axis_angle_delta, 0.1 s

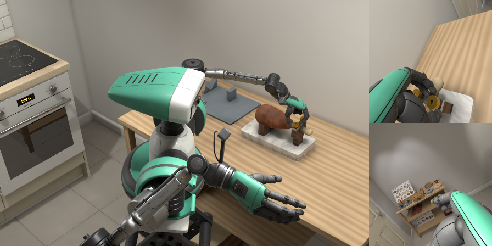R 347 -400 534, 88 28 -37, 33 -94 8, 96, tips 15 -12 123, 21 106 124, 4 106 125, -13 107 122, -28 104 102. L 484 442 157, -1 0 -100, -99 -13 0, 30, tips 16 -24 124, 24 -69 125, 7 -69 125, -10 -40 64, -22 -40 56. Base. Camera 213 -1267 1325, -10 82 -56, 100 7 -6

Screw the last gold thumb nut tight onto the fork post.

right position: 0.0 0.1 0.0
left position: 0.0 0.2 -0.1; rotation: 0.00 -0.02 1.00 24.5; gripper: 3.0; thumb: 0.0 0.0 0.0; index: 0.0 0.0 0.0; middle: 0.0 0.0 0.0; ring: 0.0 0.0 0.2; little: 0.0 0.0 0.2
base: 0.0 0.0 0.0
